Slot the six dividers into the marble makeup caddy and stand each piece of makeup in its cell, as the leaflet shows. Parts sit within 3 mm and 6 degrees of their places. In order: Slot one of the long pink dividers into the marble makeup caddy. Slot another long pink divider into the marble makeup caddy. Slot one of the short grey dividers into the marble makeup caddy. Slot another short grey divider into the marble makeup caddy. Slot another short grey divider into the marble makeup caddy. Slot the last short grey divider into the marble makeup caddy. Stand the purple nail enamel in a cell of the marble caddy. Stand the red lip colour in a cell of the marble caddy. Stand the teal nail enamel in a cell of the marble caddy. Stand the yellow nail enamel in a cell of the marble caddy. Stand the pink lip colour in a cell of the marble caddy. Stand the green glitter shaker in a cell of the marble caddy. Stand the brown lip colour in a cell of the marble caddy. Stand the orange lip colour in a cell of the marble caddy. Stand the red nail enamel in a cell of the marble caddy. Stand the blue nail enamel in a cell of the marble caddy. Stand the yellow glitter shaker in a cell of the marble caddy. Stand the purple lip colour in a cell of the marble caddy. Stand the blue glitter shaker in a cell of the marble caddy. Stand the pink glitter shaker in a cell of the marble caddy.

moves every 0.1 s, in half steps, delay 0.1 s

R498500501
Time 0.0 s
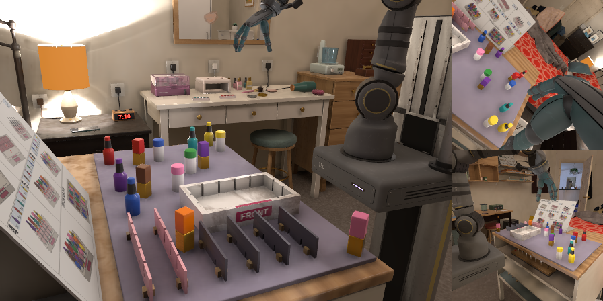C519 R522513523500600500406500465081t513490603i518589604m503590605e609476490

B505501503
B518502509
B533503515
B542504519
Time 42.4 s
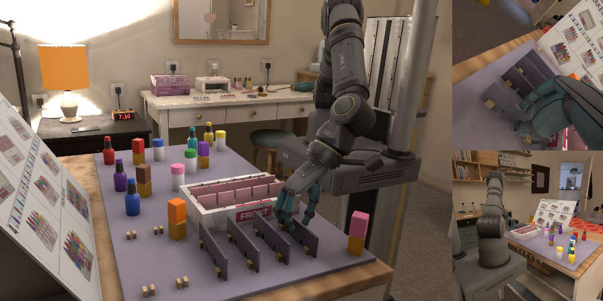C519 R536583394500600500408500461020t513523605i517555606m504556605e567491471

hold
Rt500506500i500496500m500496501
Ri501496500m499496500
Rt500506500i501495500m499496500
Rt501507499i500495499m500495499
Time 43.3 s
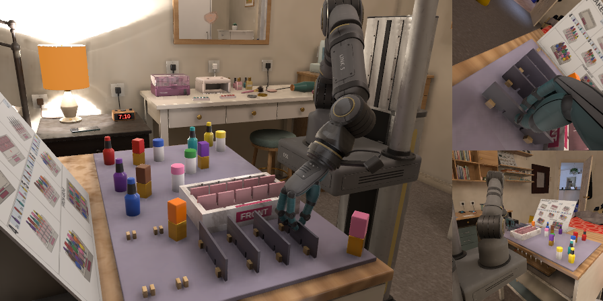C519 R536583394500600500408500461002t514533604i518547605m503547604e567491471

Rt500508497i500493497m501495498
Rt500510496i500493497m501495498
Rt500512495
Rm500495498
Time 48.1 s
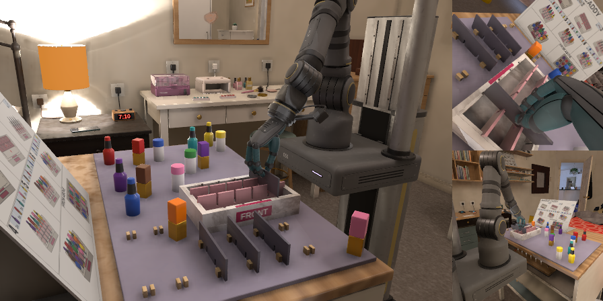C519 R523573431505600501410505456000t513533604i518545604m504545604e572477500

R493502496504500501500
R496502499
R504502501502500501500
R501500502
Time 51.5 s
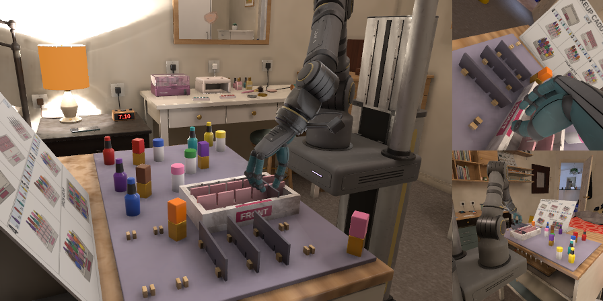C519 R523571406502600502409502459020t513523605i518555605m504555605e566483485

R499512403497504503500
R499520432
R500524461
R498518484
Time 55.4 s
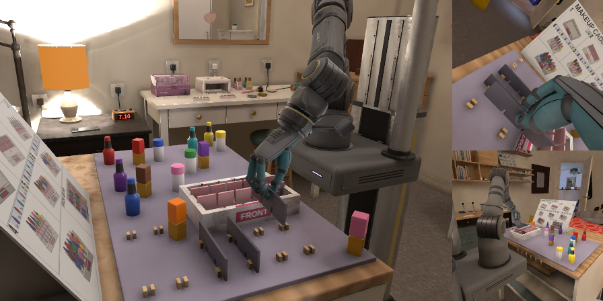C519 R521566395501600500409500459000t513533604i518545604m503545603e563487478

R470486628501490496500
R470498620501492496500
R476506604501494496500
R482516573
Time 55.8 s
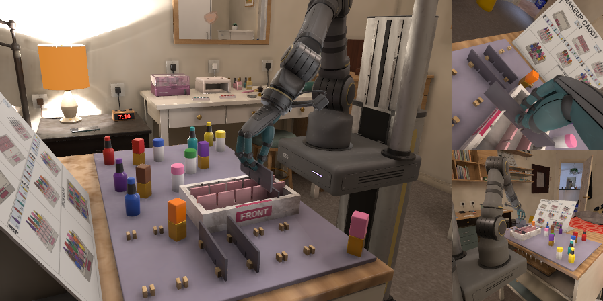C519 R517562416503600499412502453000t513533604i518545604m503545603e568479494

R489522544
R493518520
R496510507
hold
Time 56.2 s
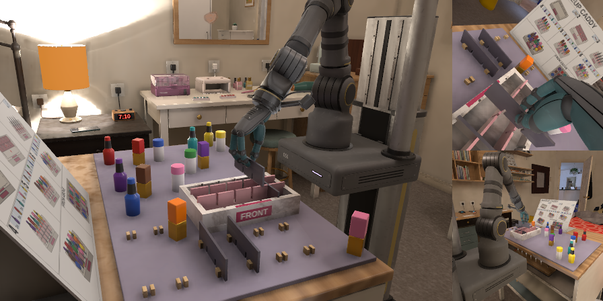C519 R515565426505600500412504452000t513533604i518545604m503545603e570478499

hold
hold
R499504502498500499500
R499508502493500498500
R499512502491500498500
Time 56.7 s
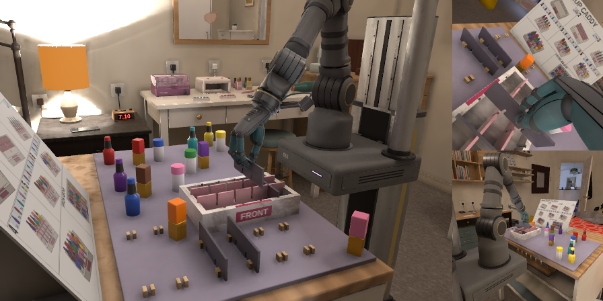C519 R514566426505600500412504452000t513533604i518545604m503545603e569478499

R499512502491502498500
R499514502
R499518502
R498520501
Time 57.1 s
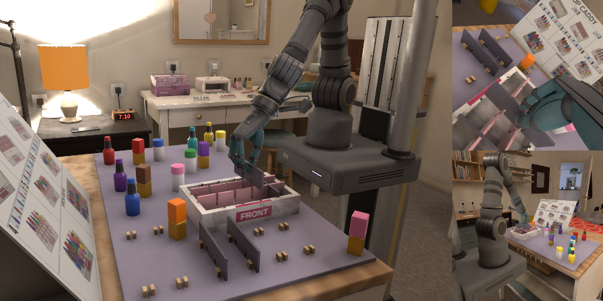C519 R514568426506600495412503452000t513533604i518545604m503545603e569478499

R500522500
R502516501
R503510503
R498506501
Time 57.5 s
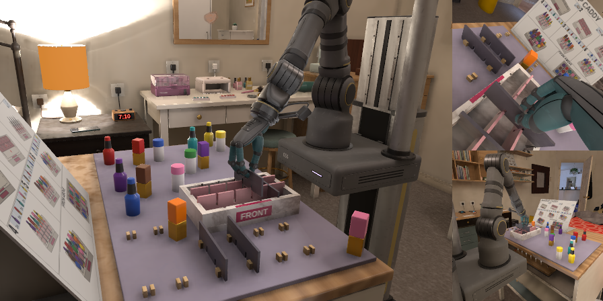C519 R515572426506600495412503452000t513533604i518545604m503545603e568478497

R491504498
R494504500
R499502502502500501500
R505500505
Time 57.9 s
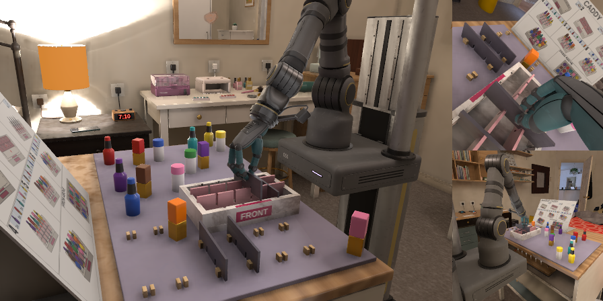C519 R514573426506600495412503453000t513533604i518545604m503545603e567479496

R505500505505500503500
R498502501505500503500
R493502498
R496502499502500501500
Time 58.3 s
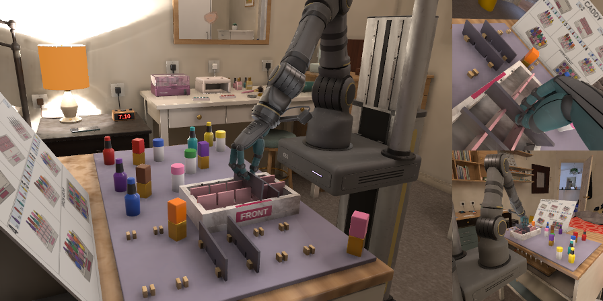C519 R515573426505600497412503453000t513533604i518545604m503545603e568479496

R502500501
R500500500
R495502497
R493502498502500499500
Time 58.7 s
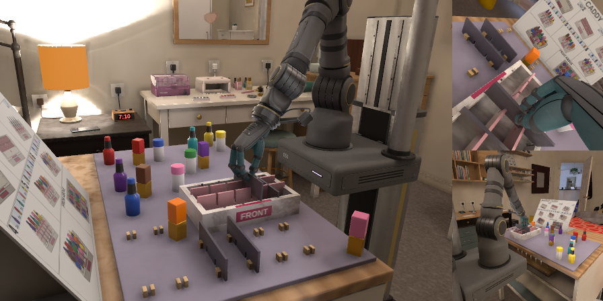C519 R515573426504600498412502453000t513533604i518545604m503545603e568479495

R498504501
R502506501
R502508501
hold
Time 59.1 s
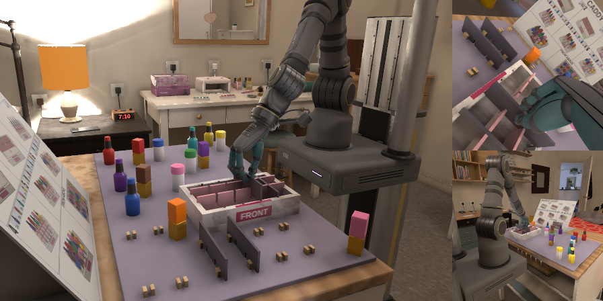C519 R514574426504600499412503453000t513533604i518545604m503545603e567479495

hold
hold
R499510502
R501520502
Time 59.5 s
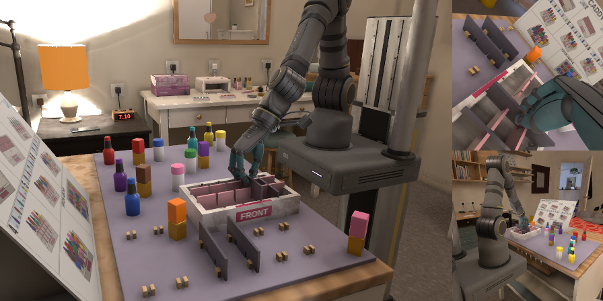C519 R514575426504600499412503453000t513533604i518545604m503545603e567479494

R501526502
R500526500
hold
hold
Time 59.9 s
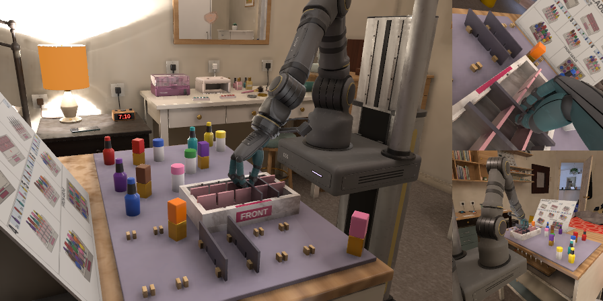C519 R515579426504600499412503453000t513533604i518545604m503545603e566480492

R499502502
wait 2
Rt499503499i499495498m501498499
R499498502t500501500i500498500m500499500
R498488501t500499500i500501500m500501500
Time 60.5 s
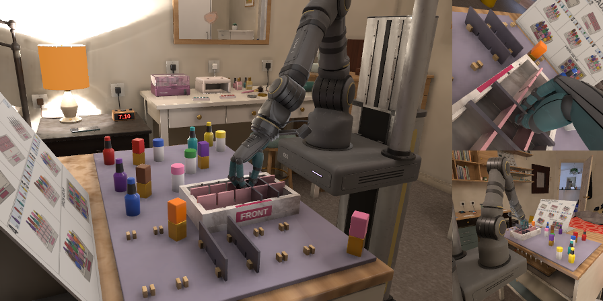C519 R514580426504600499412503453000t513533605i518546604m503545603e566480491

R500476500i500501500
R499458496t500499500i500502500m500502500
R497446488t500498500i500503500m500502500
R495454456500502500500t500493500i500506500m500506500
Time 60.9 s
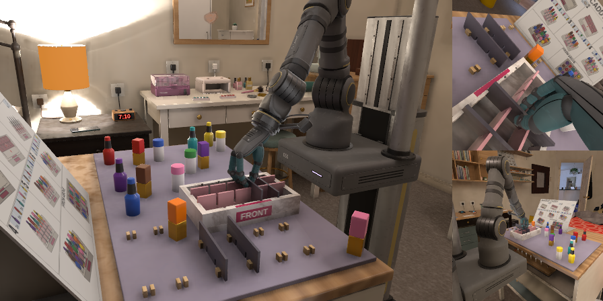C519 R515575426504600499412503453004t513531605i518548605m503547604e566480493

R493470419501504502500t500492500i500507500m500507501
R491488387501506504500m500506501e462534434
R490498374501508504500
R489502371499510504500t499499500m501502501
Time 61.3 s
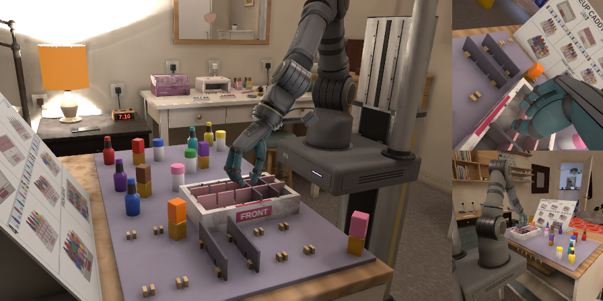C519 R513570412503600500411502455018t513524605i518555605m503554604e564482489

R489504373499510504500
R490508383499508504500
R490512401499506504500i499500500
R492520432
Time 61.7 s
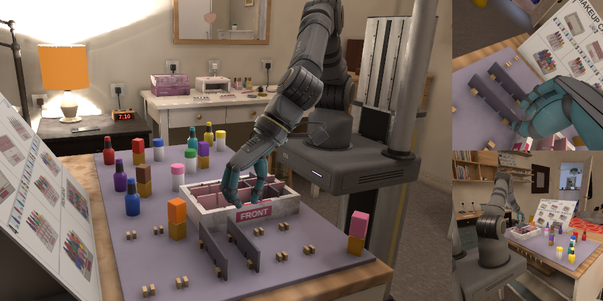C519 R511571390501600500408501460020t512523605i518555605m504555605e558493474

R494524460
R495518483
hold
hold
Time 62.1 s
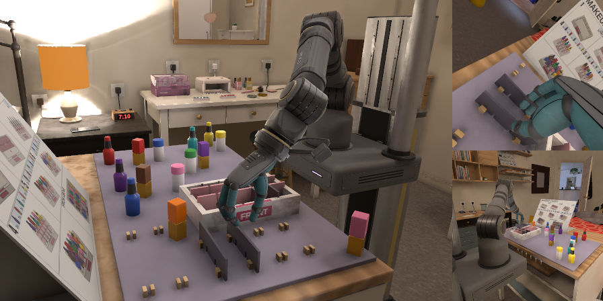C519 R511575383500600500408500461020t512523605i518555605m504555605e556500466

hold
R498516501
R498532501
R498544501
R498540501
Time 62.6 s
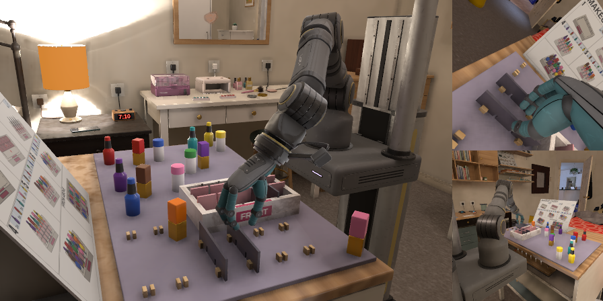C519 R510577383500600500408500461020t512523605i517555605m504555605e556502465

R499528502
hold
hold
hold
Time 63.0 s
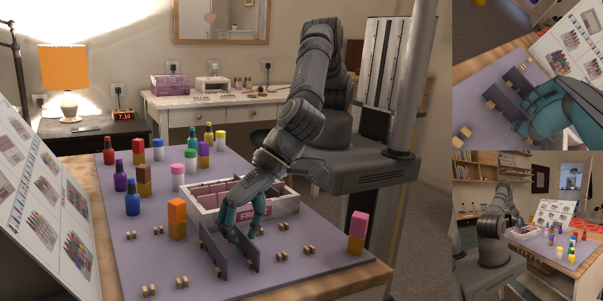C519 R510583383500600500408500461020t512523605i517555605m504555605e556504464

hold
Rt500506500i501497500m499496500
hold
Rt501507499i501497500m500495499
Rt501508499i500497500m500495499
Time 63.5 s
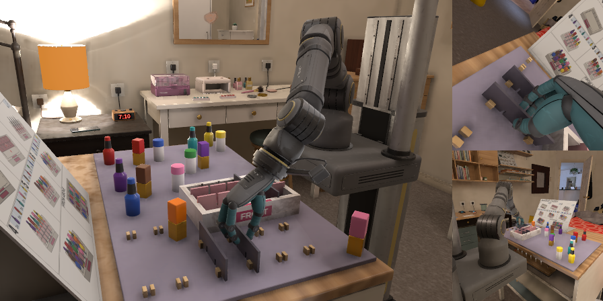C519 R510583383500600500408500461012t513528605i518553605m503552605e556504464

Rt501508499i500497500m500495499
Ri500497500m500495499
Rt501504499i499496500m501495498
Rt500505498i499496499m501494497
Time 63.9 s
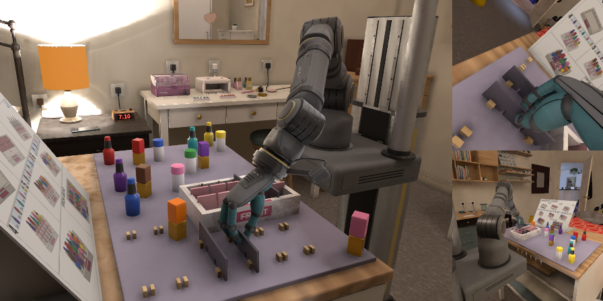C519 R510583383500600500408500461002t514534604i518549605m503548605e556504464

Rt500507498i499495499m501493497
Rt500508497i500494498m500493496
Rt500510496i500494498
Rt500511496i500493497
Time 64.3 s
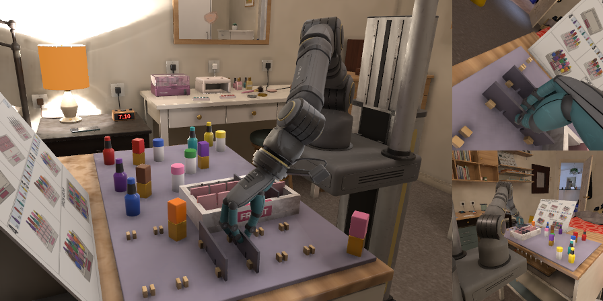C519 R510583383500600500408500461000t513534604i518546605m504546604e556504464

Rt500512495
hold
hold
R498484501
R498470501
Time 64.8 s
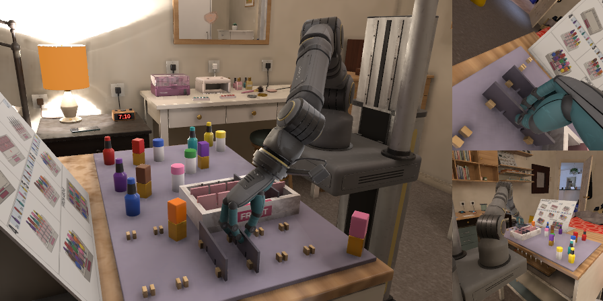C519 R510583383500600500408500461000t513534604i518545604m503545603e556504464

R498448501
R499432504
R497414521
R493408545499498498500
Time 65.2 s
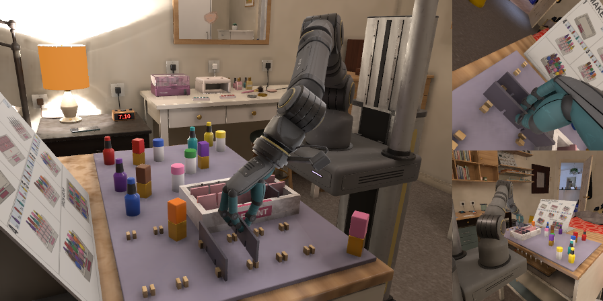C519 R510576383500600500408500461000t513534604i518546604m503545603e556501466

R489426582501494496500
R484454612500490494500
R483478631500490494500
R482490635500490494500
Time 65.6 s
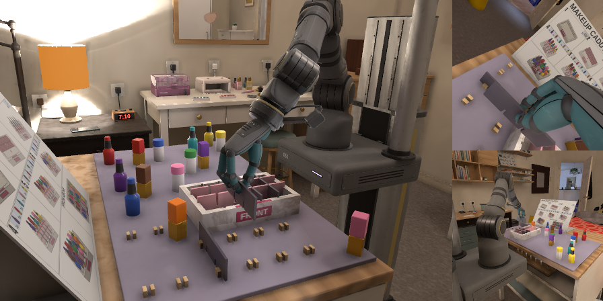C519 R509563394501600499409501458000t513534604i518546604m503545603e558490477

R482498627501492496500
R484506610501492496500
R490516579
R492524550
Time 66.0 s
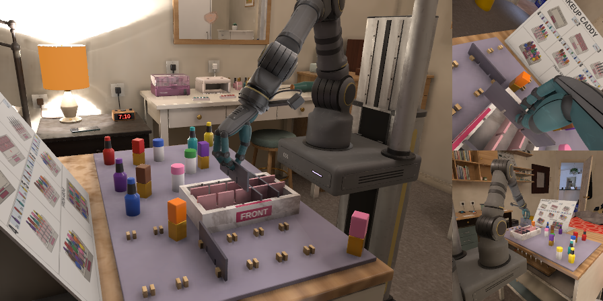C519 R506562415504600499412503453000t513534604i518546604m503545603e562481492

Rt499504499m501496499
R496510509t499506498
R499502502t499508498
Ri499495498m500495498
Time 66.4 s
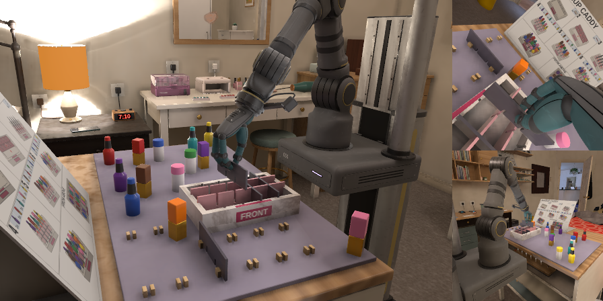C519 R505565422505600499412504452000t513532604i518545604m504545604e563480495

Rt499510497m500494497
Rt499512495
R498504501501504498500
R496508501501508496500
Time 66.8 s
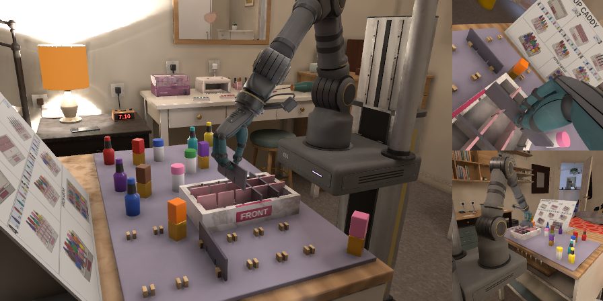C519 R506566422505600500412504452000t513533605i518545604m504544604e563480494

R496512501500510494500
R497512503501508496500
R499514502501506496500
R498518501
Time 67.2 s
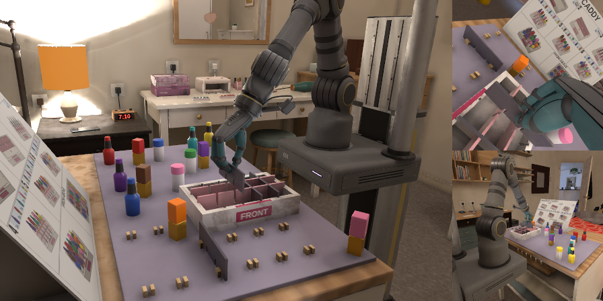C519 R505567422507600500410507456000t513533604i518545604m504544604e562481493

R498522501
R500522500
R503516503
R503510503
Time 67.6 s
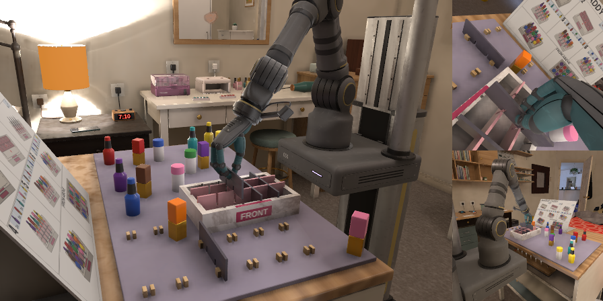C519 R505571422509600500410508458000t513533604i518545604m504544604e560482492

R498506501
R491504498
R492502500501500502500
R499502502502500501500
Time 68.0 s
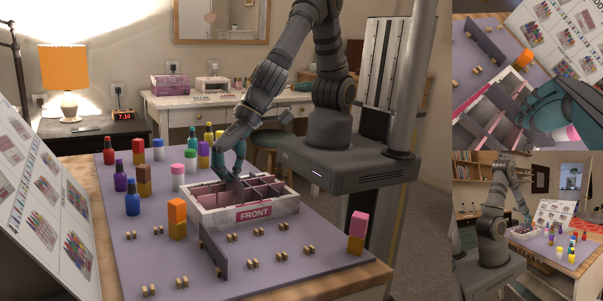C519 R505572422508600500410508458000t513533604i518545604m504544604e560482491

R505502505505500503500
R505504505
R499504502505500503500
R492502500
